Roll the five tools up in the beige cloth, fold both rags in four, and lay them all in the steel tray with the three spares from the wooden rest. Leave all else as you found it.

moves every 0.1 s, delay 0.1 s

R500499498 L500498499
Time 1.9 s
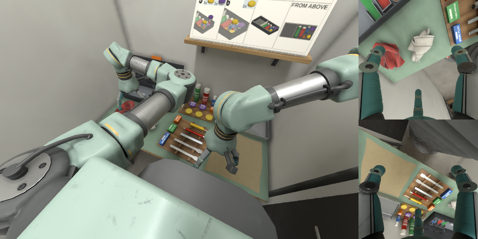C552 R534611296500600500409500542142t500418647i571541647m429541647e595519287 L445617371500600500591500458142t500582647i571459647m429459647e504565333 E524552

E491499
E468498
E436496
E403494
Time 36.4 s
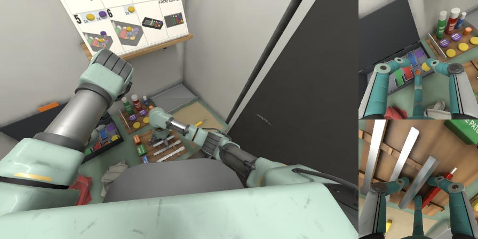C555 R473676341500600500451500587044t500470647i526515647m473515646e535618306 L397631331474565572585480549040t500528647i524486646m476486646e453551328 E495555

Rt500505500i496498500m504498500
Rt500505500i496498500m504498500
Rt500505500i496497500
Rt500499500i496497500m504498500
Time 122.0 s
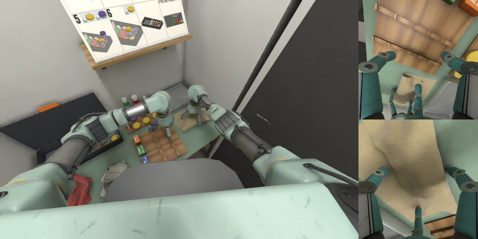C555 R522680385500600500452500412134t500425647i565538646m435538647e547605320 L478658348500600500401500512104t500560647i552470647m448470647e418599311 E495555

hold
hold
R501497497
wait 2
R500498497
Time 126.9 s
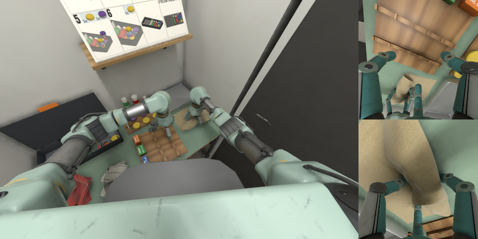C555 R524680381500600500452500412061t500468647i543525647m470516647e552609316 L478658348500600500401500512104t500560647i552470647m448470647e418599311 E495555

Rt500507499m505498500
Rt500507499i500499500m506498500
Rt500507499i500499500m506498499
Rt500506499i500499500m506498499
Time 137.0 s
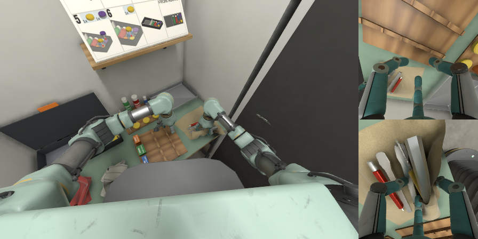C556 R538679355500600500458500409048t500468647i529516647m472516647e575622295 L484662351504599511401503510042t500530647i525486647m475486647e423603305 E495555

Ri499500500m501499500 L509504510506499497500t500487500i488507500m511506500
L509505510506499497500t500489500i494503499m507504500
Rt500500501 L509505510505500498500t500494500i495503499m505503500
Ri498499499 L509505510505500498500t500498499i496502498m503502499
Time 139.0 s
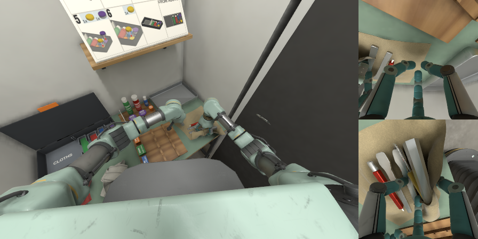C556 R538679355500600500458500409048t500468647i527516647m472516646e575622295 L499671370515591538401512509014t500515647i513492647m487493647e436609303 E495555

L501512502
L501513501
L501513501
L501512501
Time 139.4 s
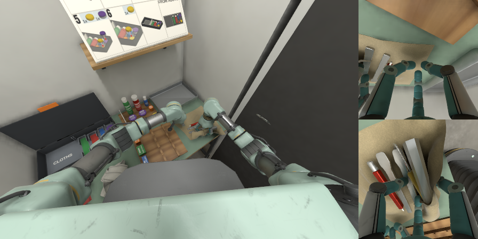C556 R538679355500600500458500409048t500468647i527516647m472516646e575622295 L500675372516591539401513509014t500515647i513492647m487493647e439610302 E495555

Ri500498499m500500501 L500509500
Rt500501500 L500507500
L499505499
L499504499
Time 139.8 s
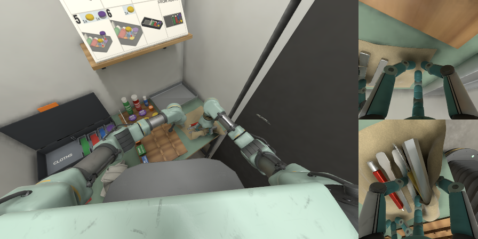C556 R537679355499600500458500409047t500468647i528515646m472516647e575622295 L501679372516591539401513509014t500515647i513492647m487493647e441611302 E495555

Ri499500500
hold
hold
Li502500501
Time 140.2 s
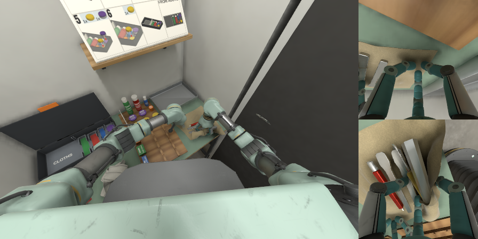C556 R538679355499600500458500409047t500468646i528515646m472515647e575622295 L501680372516591539401513509013t500515647i512492646m487493647e441611302 E495555

Ri499500500m501501500
R500498499 L499501500
R499497500 L498501501i503500501
R498497502 L496501503501499500500
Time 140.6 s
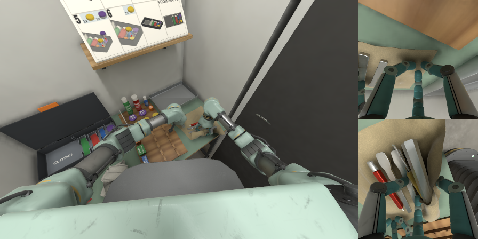C556 R538679355499600500458500409047t500468646i528516647m472516647e575622295 L501680373516591539401513509013t500515647i512493646m487493647e441611302 E495555

R496497505i499500500 L494501505
R494498507 L493501507502499501500t500501500i504500501
R493498508 L492501508502499501500i504500502
R493498508e486498508 L492501508502499501500
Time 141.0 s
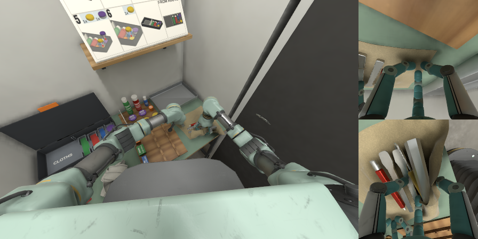C556 R536678358500600500458500409048t500468646i528517647m473516647e573621297 L499680375515590540401513509013t500515646i512492646m487493647e441610302 E495555

R493498508 L491501508502499501500i504501502
R493498508 L491501508502499501500i505501502
R493498508i499499499 L491501508
R493498508 L491501509502499501500
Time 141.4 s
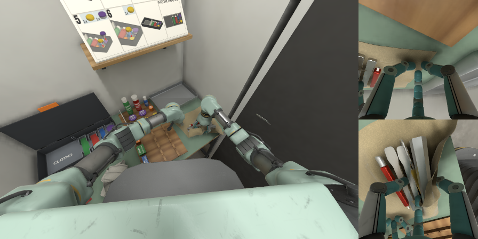C556 R535678360500600500458500409048t500468646i528517647m473516647e570621298 L498680377515590542401512508014t500515646i512492646m487493647e442610303 E495555

R493499508i499498499 L491501509502499501500i506502502
R494499508 L491501508
R494499508i499498500 L491501508502499501500
R493498508 L491501508502499501500
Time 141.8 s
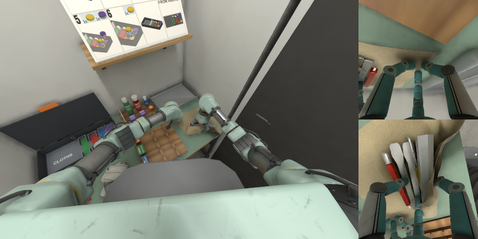C556 R533678363500600500458500409047t500468646i528516646m473516647e567620301 L496680380514589544401512508014t500515646i512492646m487493647e442609304 E495555

R493498508 L491501508502499501500i506503503
R493498508i499499500 L491502508502499501500
R494498508 L491502508502499501500
R493498508 L490502508502499501500
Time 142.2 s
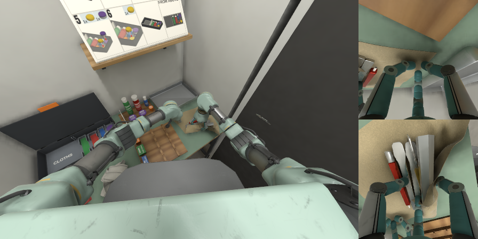C556 R531678366500600500458500409047t500468646i528516646m473516647e565618303 L494679383513588546401511507014t500515646i512492647m487493647e442608304 E495555

R494499508 L490502508502499501500
R495499505
Li507502502
hold
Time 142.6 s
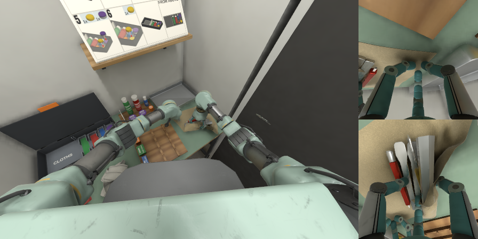C556 R529678368500600500458500409047t500469646i528516647m473516647e562617306 L492679386513587547401511507014t500515646i512492647m487493647e443607305 E495555

hold
Li508503502
hold
R499499500
R498499501
hold
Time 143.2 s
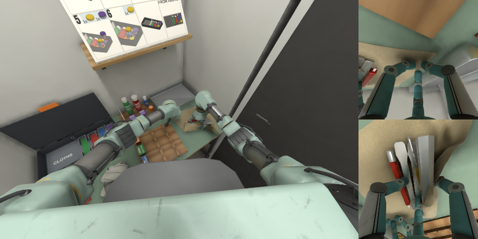C556 R529678368500600500458500409047t500469646i528516647m473516647e562617306 L492679386513587547401511507014t500515646i513493647m487493647e443607305 E495555

Ri498499500
hold
R499499499
hold
Rt500496500i502501500m496501500
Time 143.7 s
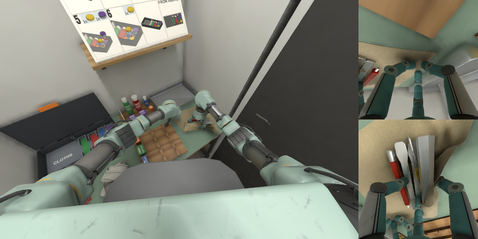C556 R529678369500600500458500409047t500469646i528516647m473516647e561616306 L492679386513587547401511507014t500515646i513493647m487493647e443607305 E495555

R499498499500501500500i503502500 Li508502501
R499498499500502500500t500496500i503502500
R499498499500503500500i502501500
R500498499500503500500t500496500i503502500m497502500
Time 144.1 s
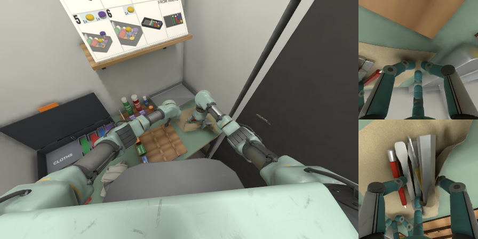C556 R529678369500600500456500410055t500465646i531518647m469517647e561616306 L492679386513587547401511507015t500515646i513492646m487493647e443607305 E495555

R500498499500503499500t500495500i504502500m496503500
R500497498500503499500t500496500 Li508503503
R499497498500503500500
R499497499500503500500t500496500i503502499m497502499
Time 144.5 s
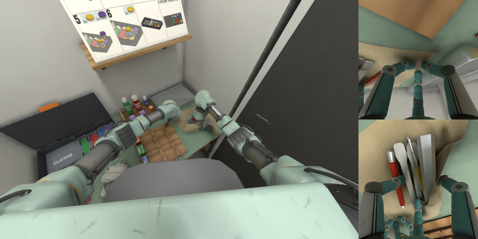C556 R529678369500600500454500411063t500461646i534520647m466520647e561616306 L492679386513587548401511507015t500515646i513492646m487493647e443607304 E495555

R500498499500504500500t500495500i504502499m496502499
R500497499500504500500i504502500
R499497499500504500500m498501500 Li508503503
R499497498500504500500t500495500i504502500m496502500
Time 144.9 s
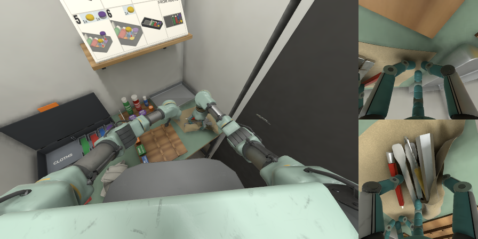C556 R529678369500600500450500413071t500456646i538522646m462522646e561617306 L492679386513587548401511507014t500515646i513492646m487493647e443607305 E495555

R499497498500504500500t500493500i507504500m495503500
R499497498500504500500t500494500i507504500
R499498499500504500500t500496500i506503500
R499498499500503500500 Li508502502
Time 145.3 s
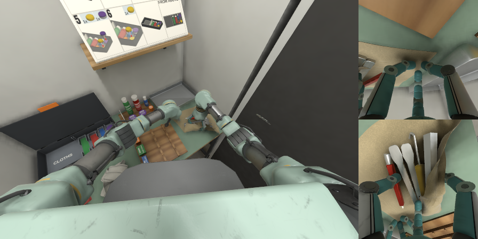C556 R529677368500600500446500416085t500450646i546527647m458524646e561617306 L492679386513587548401511507014t500515646i513493647m487493647e443607305 E495555

R499498499500503500500i500500499
R500498499500503500500i498499500
Ri497498500
hold
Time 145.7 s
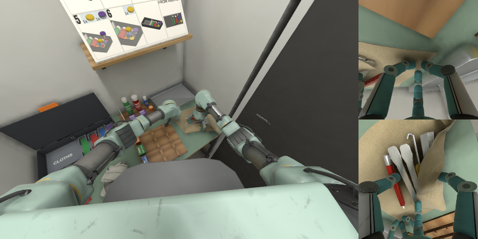C556 R529677368500600500443500418085t500450646i546527646m457525646e561617305 L492679386513587548401511507014t500515646i513493647m487493647e443607305 E495555

hold
Rt500501500i498499500
R499497499
R499492499i497498500
R500487500
R500483501
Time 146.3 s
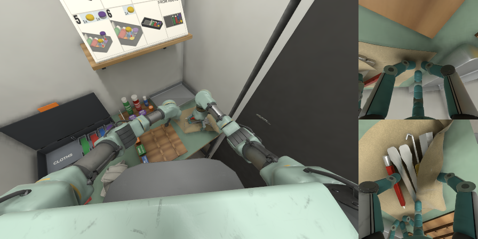C556 R529677368500600500442500418084t500450646i544525646m457525646e561617305 L492679386513587548401511507014t500515646i513493647m487493647e443607305 E495555

R500482502t500504500i496498500m504498500
R498482504500503500500t500512500i490494500m511494500
R498484507500507499500t500512500i490494500
R497485509500510500500t500512500i490494500m510494500 Li508501503
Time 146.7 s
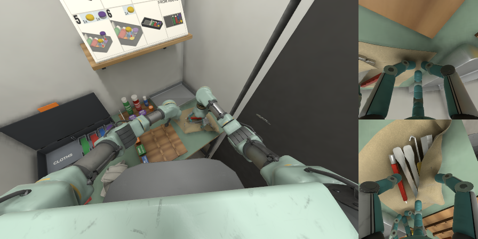C556 R529672369500600500442500419075t500454646i540523647m460523646e562616307 L492679386513587548401511507014t500515646i513493647m487493647e443607305 E495555

R496486510500511500500t500503499i495497499m504497499
R496486511500511500500t500512497i484491495m516491495
R497487511500511500500t500502500i497499500m502499500
R498490508t500512497i487492495m513493496
